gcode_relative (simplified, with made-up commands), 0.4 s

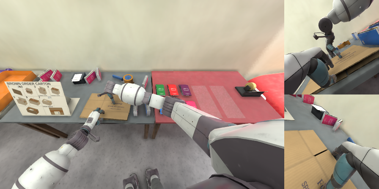R 729 119 24, -5 -1 -100, 99 15 -5, 119, tips 25 -14 151, 32 126 155, 4 130 154. L 533 214 45, 47 -16 -87, -83 27 -50, 29, tips 23 -39 152, 30 -88 155, 6 -88 154. Base. Head -14 52. Camera 119 -19 767, 60 -15 -78, -25 -97 0

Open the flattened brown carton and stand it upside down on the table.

T1 G91 G1 X0.0 Y0.0 Z0.0 A0.0 B0.0 C0.0 S105.3
T1 M100 (thumb) -1.4 0.5 0.0
T1 M100 (index) -2.2 4.1 -0.8
T1 M100 (middle) 1.2 0.2 -0.2
T2 G91 G1 X-0.7 Y0.5 Z-2.6 A0.0 B0.0 C0.0 S40.3
T2 M100 (thumb) -0.9 7.1 0.2
